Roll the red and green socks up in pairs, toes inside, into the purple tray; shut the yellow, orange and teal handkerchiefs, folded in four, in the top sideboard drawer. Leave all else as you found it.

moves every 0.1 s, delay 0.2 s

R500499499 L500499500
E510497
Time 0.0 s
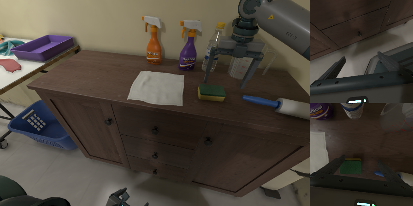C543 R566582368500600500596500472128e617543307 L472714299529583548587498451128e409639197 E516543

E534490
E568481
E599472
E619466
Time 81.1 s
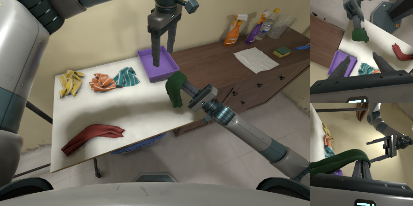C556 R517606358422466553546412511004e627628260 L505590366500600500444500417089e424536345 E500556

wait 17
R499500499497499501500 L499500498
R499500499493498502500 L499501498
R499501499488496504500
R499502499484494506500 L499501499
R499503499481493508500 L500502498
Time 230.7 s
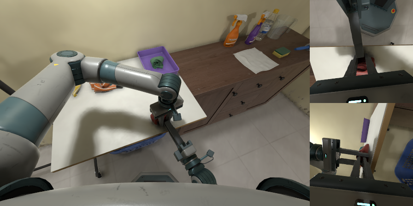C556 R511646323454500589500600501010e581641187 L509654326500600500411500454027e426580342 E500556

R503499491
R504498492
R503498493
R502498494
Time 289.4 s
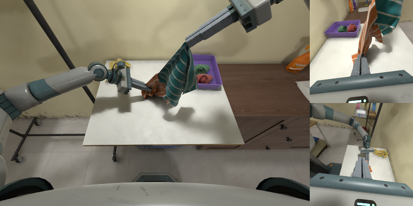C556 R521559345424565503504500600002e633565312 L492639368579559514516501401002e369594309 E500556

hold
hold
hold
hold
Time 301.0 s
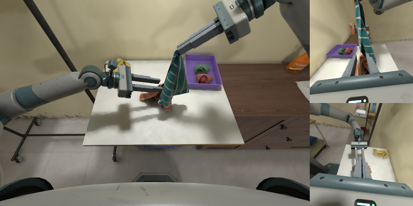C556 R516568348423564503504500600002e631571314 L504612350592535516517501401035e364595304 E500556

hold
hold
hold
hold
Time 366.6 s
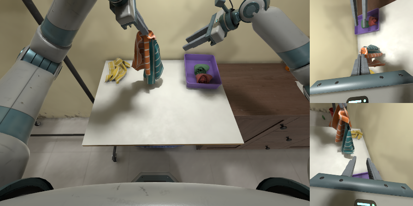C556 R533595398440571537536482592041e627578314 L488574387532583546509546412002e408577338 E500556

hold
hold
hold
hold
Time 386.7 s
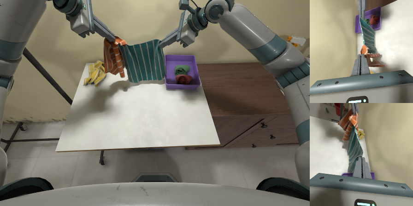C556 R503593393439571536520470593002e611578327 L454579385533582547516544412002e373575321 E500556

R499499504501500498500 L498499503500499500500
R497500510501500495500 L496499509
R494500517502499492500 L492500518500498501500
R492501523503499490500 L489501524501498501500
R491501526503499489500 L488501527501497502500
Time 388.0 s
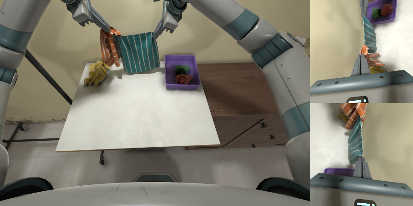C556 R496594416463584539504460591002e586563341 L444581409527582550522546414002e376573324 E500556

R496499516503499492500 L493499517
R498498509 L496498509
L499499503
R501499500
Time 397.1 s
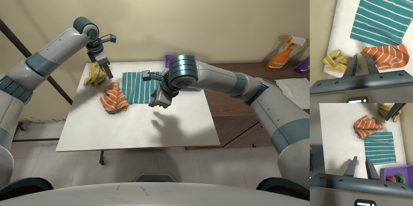C556 R494626339468591528522479595034e593599327 L435639391502600508550506413033e380588321 E500556

L500532499496500502500
L500527498
L500521499
L500512499
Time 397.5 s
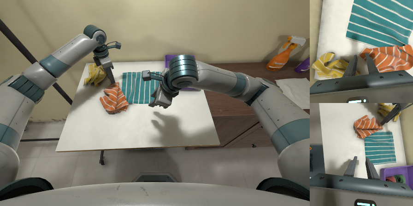C556 R494626339468591528522479595034e593599327 L434651392499600500549500413033e385592323 E500556

hold
hold
hold
hold
hold
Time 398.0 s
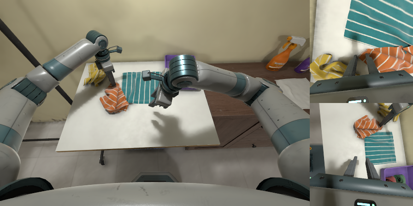C556 R494626339468591528522479595034e593599327 L434654392499600500549500413033e385593322 E500556

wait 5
L501501499500500500490
L501500499500500500490
L500500499500500500490
L500500499500500500490
L500500499500500500493
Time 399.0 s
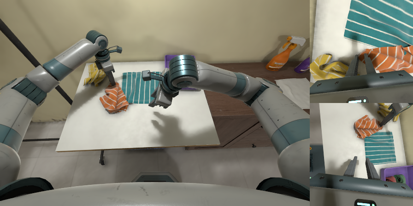C556 R494626339468591528522479595034e593599327 L434654392500600500549500413013e385593322 E500556

L501501499500500500493
L501500499501500500495
hold
hold
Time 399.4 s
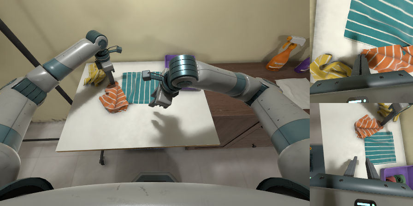C556 R494626339468591528522479595034e593599327 L434654392500600500549500413001e385593322 E500556

L500501499
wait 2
L500494498500499500500
L499488497
L497478494500498500500
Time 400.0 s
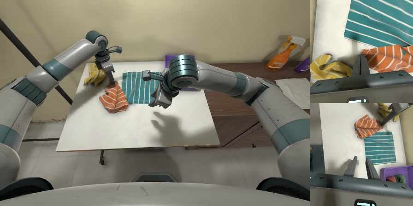C556 R494626339468591528522479595034e593599327 L434654392500600500549500413001e385593322 E500556

L495471491499496500500
L492467487499493500500
L489468485499490500500e485484497
L486471482500487500500e479481494
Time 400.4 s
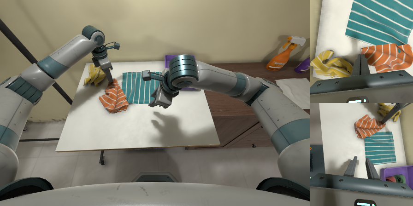C556 R494626339468591528522479595034e593599327 L432645389500600500553500415001e382590322 E500556

L483474481500485500500e477480492
L481477479500484500500e474479489
L480481478499485500500e476482488
L482485480499487500500e479486488
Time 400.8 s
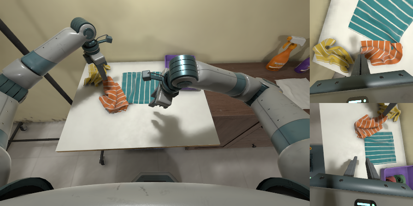C556 R494626339468591527522479595034e593599327 L427636383500600501567501426001e373584318 E500556

L485490484499490500500
L491494490
hold
hold
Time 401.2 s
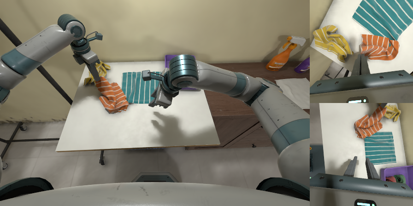C556 R494626339468591528522479595034e593599327 L421632378500600500576500435001e367580314 E500556

hold
hold
L497497494501498500500
L493495489501495501500
L486493481502492502500
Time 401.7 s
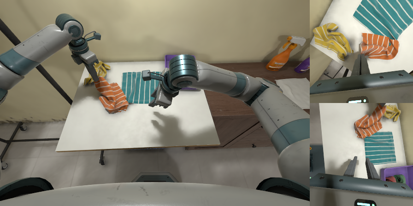C556 R494626339468591527522479595034e593599327 L420632377499600500577501436001e366579314 E500556

L482492475502490503500
L479493471503488504500
L478495470503487504500e478490478
L478497469503487504500e476486476
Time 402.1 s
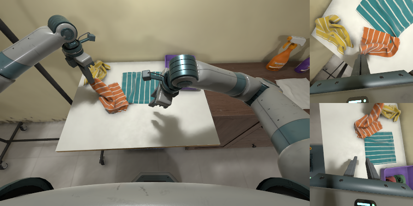C556 R494626339468591527522479595034e593599327 L415630370496600503583505445001e360579307 E500556

L478498469502488504500e478486477
L479501469503489504500
L479504469503490504500
L480509470503491504500
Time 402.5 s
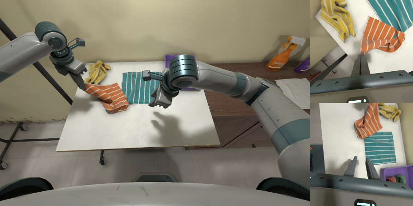C556 R494626339468591527522479595034e593599327 L406630358490599507591512460001e351574298 E500556

L480512471503492503500
L482516472503493503500
L483517474503493503500
L486516478502494503500
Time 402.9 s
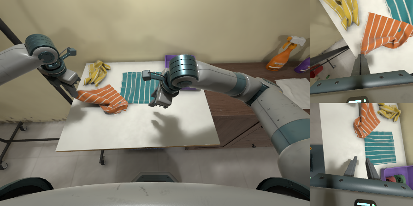C556 R494626340468591527522479595034e593599327 L400634350486599509593516468001e345574288 E500556

L490512483501495502500
L495507489
L498503495
hold
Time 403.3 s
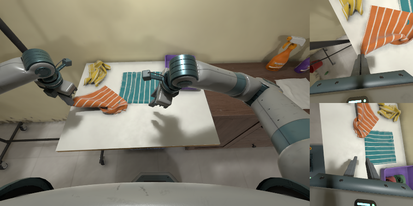C556 R494626340468591527522479595034e593599327 L395639343483598510595519474001e342574282 E500556

L501499499501500501500
hold
hold
L501499499500500500500
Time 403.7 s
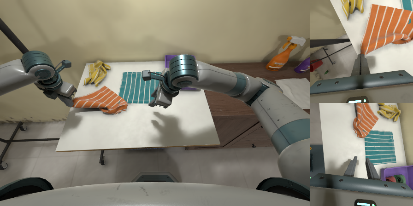C556 R494626340468591527522479595034e593599327 L395639343482598510595520475001e342574282 E500556

R500499499 L501498500
R495500498500501501500 L504494504502502499500
R488501497499503502500 L509487509504505497500
R479502496498505503500 L515479515508508496500
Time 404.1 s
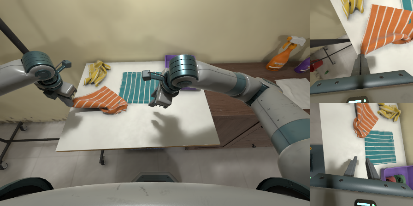C556 R494626340468591528522479595034e592599328 L395639344482598511595520474001e342574282 E500556

R472503495498507505500 L519473520510511494500
R467503494498508506500 L522470524512513493500
R466503494498509506500 L524469525512513493500
R466503494497509506500 L526469525512513493500
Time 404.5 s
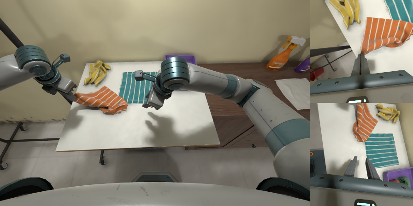C556 R485627338465590528530483594034e584603328 L401631350491597523592517465001e342572282 E500556

R466503494497509506500 L527469525512513493500
R466503494497509506500 L528470525513513494500
R465503494498509506500 L528470525514513495500
R465503494498509506500 L529471525515513496500
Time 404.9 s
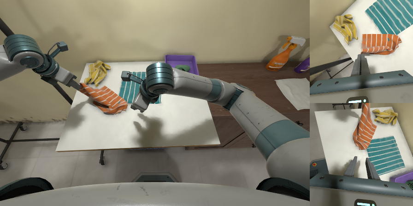C556 R472628337462588528541488590034e572608328 L410621359503593537587516453001e342570283 E500556

R465503494498508506500 L530471524516513496500e504497507
R466503494497508506500 L530471524516512497500
R467503494497508506500 L530472523515512497500
R472502495498507506500 L526477519512510497500
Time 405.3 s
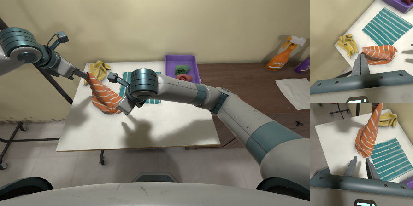C556 R460630335460587530551494586034e561612326 L420611368514585552580522444001e343570286 E500556

R479501496499506505500 L521482514510508497500
R488500497 L513489508
L507494503
L503497500501501500500
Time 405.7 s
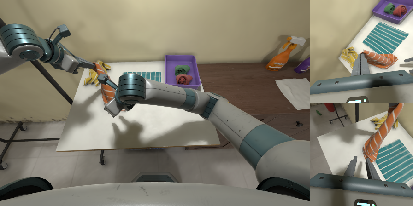C556 R452631334457585531558499582034e553615324 L428605374522577560575526439001e344571288 E500556

hold
hold
hold
hold
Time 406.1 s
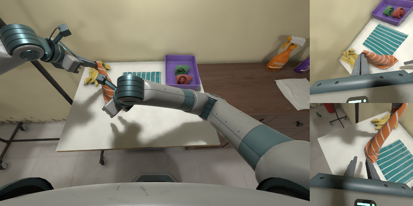C556 R451631334457585531558499582034e553615324 L428604374523577560574527438001e344571288 E500556

L501499499
hold
hold
hold
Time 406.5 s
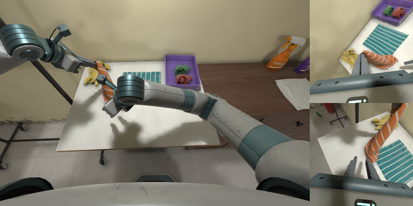C556 R451631334457585531558499582034e553615324 L428604374523577560574527438001e344571288 E500556

hold
R508498500 L498502496498499501500
R516496501 L493506493496497501500
R528494503 L488512489494495502500
R536492506 L484516485492493502500
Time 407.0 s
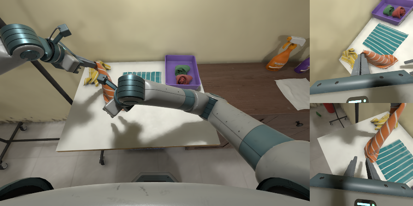C556 R453631334457585531558499582034e555615324 L427605374521578559575526439001e344571288 E500556

R539490511 L482519483490492503500
R537489516499500500500 L481520482489491503500
R527488524499499499500 L480520482489491503500
R515487532498499498500 L480520481489491503500
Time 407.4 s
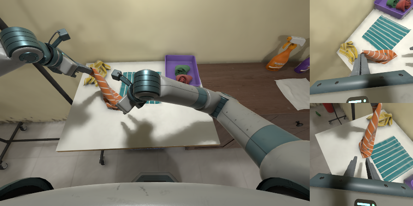C556 R465628338457585531558500582034e567614325 L421611369514584552579522443001e343570286 E500556

R502488537499498497500 L480520481489491503500
R494489539499497497500 L481520481490491503500
R490492539499497497500 L482520481491491502500
R488493539499497497500 L482519481491491502500
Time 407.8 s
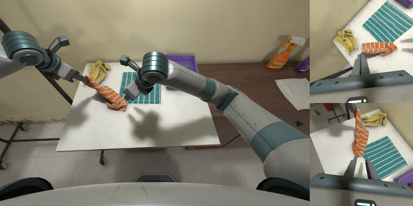C556 R467624351459587528555499583034e570607329 L413620362505591540585517451001e342571284 E500556

R485495537499497497500 L483519481492492501500
R481498535499497497500 L483519481493492500500
R476502533499498498500 L483519481493492500500
R472506529499498498500 L483519481493492500500
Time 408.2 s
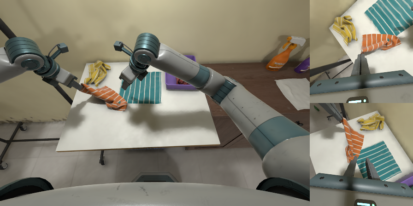C556 R461623365461589524552499585034e564600333 L406627355501595532590513458001e341571280 E500556

R469508525499498498500 L484519481493492500500
R468510522500498498500 L484519481494491500500
R466512519500498498500 L485519480494491500500
R466514516500498498500 L486519481494492500500
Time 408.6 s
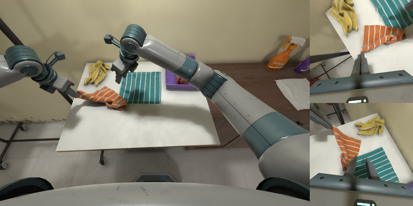C556 R452625373463590521550500587034e553596335 L401633350499597525593510465001e339571276 E500556

R470513511 L488516483494493500500
R477511507500499499500 L491512487495495500500
R487506504 L495506492
R495502501
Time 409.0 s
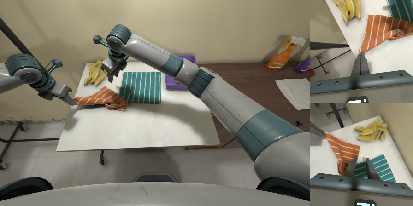C556 R441630378465591520548499588034e541594335 L396640344497598518596508473001e338571273 E500556

hold
hold
R495501499
R489504500500500499500
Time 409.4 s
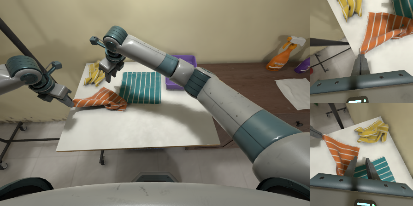C556 R440631379465591520548499588034e539593335 L396640343497599517596508474001e338571272 E500556

R482510500499501498500
R477514501499501497500
R475518501498502497500
R475520502498502497500
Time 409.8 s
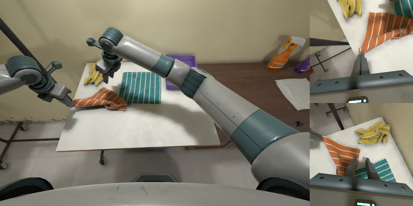C556 R434634379467592519548499588034e533592334 L396640343497599517596508474001e338571272 E500556

R478523502498502497500
R480525502499501497500
R483527503
R485528504500501499500
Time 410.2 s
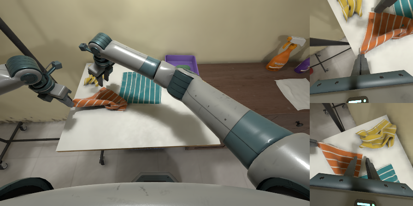C556 R425644380471594517550500587034e521591331 L396640343497598517596508474001e338571272 E500556

R490525504
R493519502
R498511501
hold
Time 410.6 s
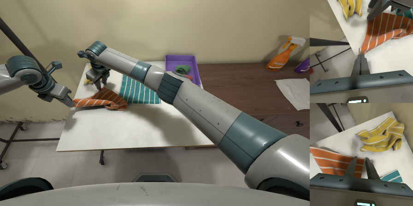C556 R421652382472595517551500586034e514591327 L396640343497598517596508474001e338571272 E500556

hold
hold
hold
hold
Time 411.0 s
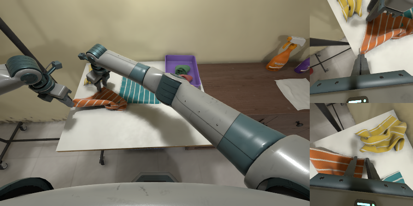C556 R421653382472595517551499586034e513592327 L396640344497598517596508474001e338571272 E500556

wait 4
R501499499
R501500499
hold
R501501499
L501499499
R501501499500500500466
hold
R501500500
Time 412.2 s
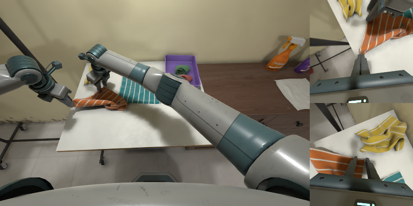C556 R420653382472594517551500586002e513592327 L396640344497598517596508474001e338571272 E500556

hold
hold
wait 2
R503497499500500501500 L503497499502502498500
R505494499500499501500 L506496498504505495500
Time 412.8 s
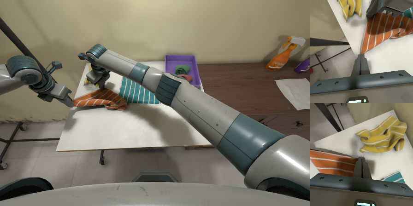C556 R420653382472595517551500586002e513592327 L396641344497599517596508474001e338571272 E500556

R508489498499499502500 L511493496506508492500
R510484497499499502500 L514490495507511489500
R512482496498499502500 L517487494508513488500
R513481496498498502500 L518486493509514487500
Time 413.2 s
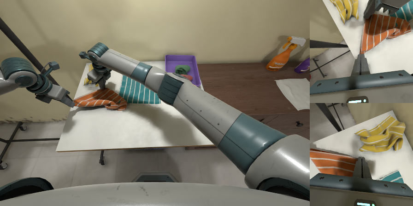C556 R423651382470594516550501587002e517592328 L399639343506597522594502466001e336568267 E500556

R512481496498498502500 L519484493509514487500
R512481496498498502500 L520483493509514487500
R512481495498499502500 L521481493509514487500
R513482494498499502500 L521481492509514487500
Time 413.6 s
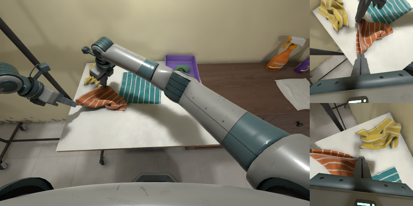C556 R426644381468594513548504588002e522593331 L405634341525592530586493450001e333561257 E500556

R513481494498499502500 L521480491509514487500
R513481493498498502500 L522479491509514487500
R514481493498498503500 L523477491509513488500
R514481492497498503500 L523476491508512489500
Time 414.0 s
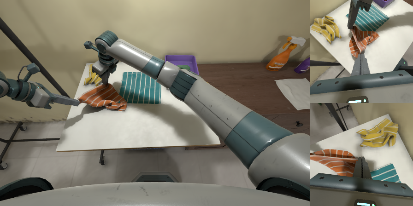C556 R431638379465593511547507588002e528593333 L412627338544583533575486435001e331555250 E500556

R514480492497498503500 L525474490507511490500
R514480490497498503500 L526471489506511491500
R515480489497497503500 L527469488506510491500
R515480487497497503500 L527467487506510491500
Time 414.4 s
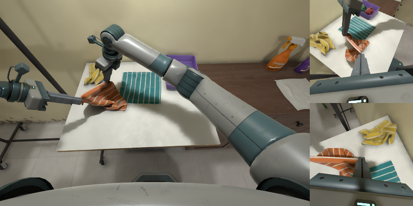C556 R435631377462592507544512589002e534593334 L420619335558574533563484424001e331551246 E500556

R515480487497497503500 L529467486507510491500
R515481487497498503500 L530467487506510491500
R514482488496498503500 L530469487506509492500
R513484489497498503500 L530470487505508492500
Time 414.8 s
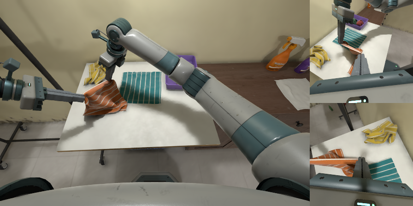C556 R440625373458591503541516590002e540594335 L429608331569565531552484416001e331549244 E500556

R512485490497498503500 L531471488504507493500
R512486491498498503500 L531473488504507494500
R510489493498499502500 L527478489503506495500
R508492495498499502500 L522482491503504496500
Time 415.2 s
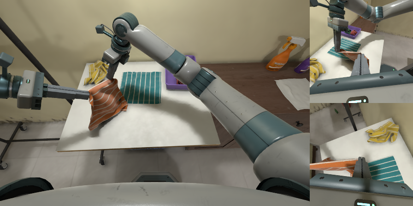C556 R444619369454589498538521590002e544595336 L439598327577558528544485411002e331550246 E500556

R505496497 L514488493
L508493495501502499500
hold
R502501502 L502498497
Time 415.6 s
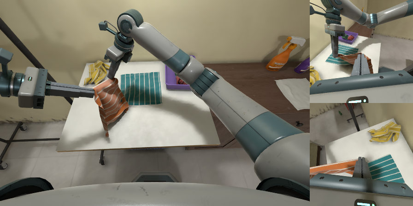C556 R445617367453588495536524590002e546595336 L445594326579555527541486410002e331551248 E500556

hold
hold
hold
hold
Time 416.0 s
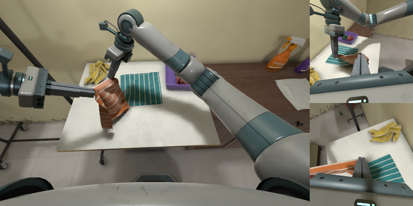C556 R446617367453588495536525590002e546595336 L445594326579555526540486409002e331552248 E500556

hold
hold
hold
hold
